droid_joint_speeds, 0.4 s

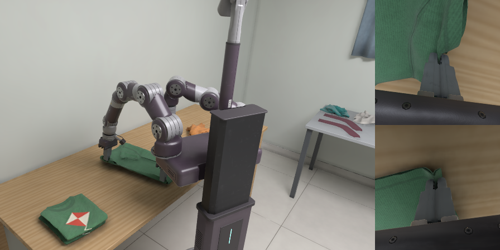R joints -55 65 -3 120 -49 -9 77, 236 107 39, -6 12 -99, -46 88 14, 4. L joints 14 47 40 61 -11 28 24, 510 320 68, 5 11 -99, -46 88 7, 3. Torso joints 777. Base. Camera -890 702 920, 77 -49 -41, -51 -86 7

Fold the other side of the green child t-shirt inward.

[0.33, -0.10, 0.05, 0.17, -0.18, -0.32, -0.17, 0.99, -0.31, -0.16, 0.05, -0.01, -0.40, 0.10, 0.66, 0.98, 0.000, 0.000, 0.000, 0.000]
